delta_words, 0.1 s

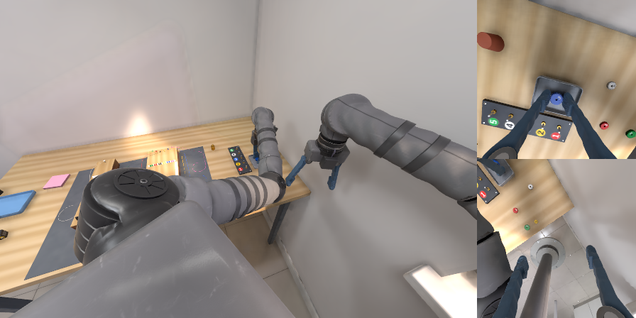R 238 428 326, 0 100 0, 99 0 -10, 124. L 106 604 625, 0 100 0, 43 0 -90, 27. Camera 1430, 0 70 72, 100 0 0

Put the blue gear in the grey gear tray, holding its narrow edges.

L down 7 tipaway 0 close 5
